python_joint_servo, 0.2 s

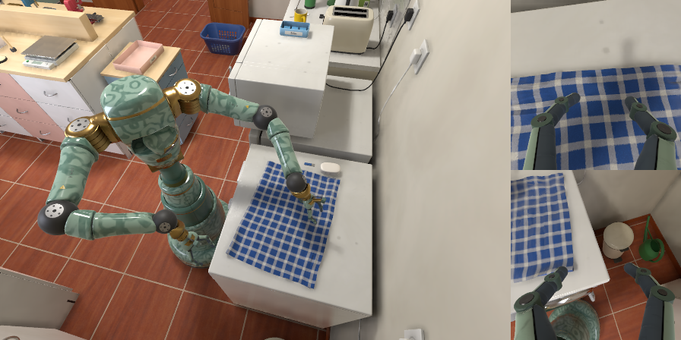R joints 94 31 -108 101 -128 46 -31, 484 -16 988, 56 32 -77, 50 -87 0, 53, tips 0 -32 96, 0 32 97. L joints 77 52 -94 64 -125 46 -29, 541 390 921, 52 29 -80, 49 -87 0, 42, tips 0 33 97, 0 -20 99. Torso joints 435. Camera 770 20 1784, -49 26 -83, 51 86 -3
right.servo_j([1.646, 0.546, -1.891, 1.767, -2.235, 0.797, -0.536])
right.gripper.move(0.053)
right.move_thumb(0.000, -0.032, 0.096)
right.move_index(0.000, 0.032, 0.097)
left.servo_j([1.339, 0.909, -1.646, 1.123, -2.190, 0.810, -0.505])
left.gripper.move(0.042)
left.move_thumb(0.000, 0.033, 0.097)
left.move_index(0.000, -0.020, 0.099)
torso.move(0.435)

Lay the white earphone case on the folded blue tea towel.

right.servo_j([1.645, 0.545, -1.891, 1.766, -2.234, 0.797, -0.537])
right.gripper.move(0.052)
right.move_thumb(0.000, -0.032, 0.097)
right.move_index(0.000, 0.031, 0.097)
left.servo_j([1.338, 1.040, -1.629, 1.182, -2.083, 0.853, -0.567])
left.gripper.move(0.067)
left.move_thumb(0.000, 0.040, 0.097)
left.move_index(0.000, -0.039, 0.097)
